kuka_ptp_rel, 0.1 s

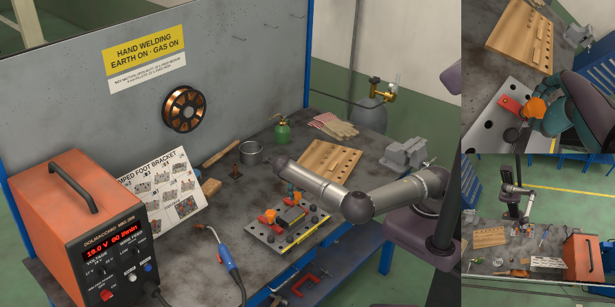R joints -76 82 -83 84 45 79 87, 511 189 109, 1 1 -100, 4 -100 -1, 34, tips 11 21 124, 24 69 125, 6 71 125, -10 43 56, -22 41 51. Torso joints 745. Base. Camera -437 1335 1332, 63 -54 -57, -67 -74 -5

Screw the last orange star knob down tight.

PTP_REL {A1 0.53, A2 0.14, A3 -0.06, A4 -0.71, A5 0.15, A6 1.13, A7 1.37}
GRIP(18.7)
SET_thumb({thumb_x 1.5, thumb_y 0.2, thumb_z -0.2})
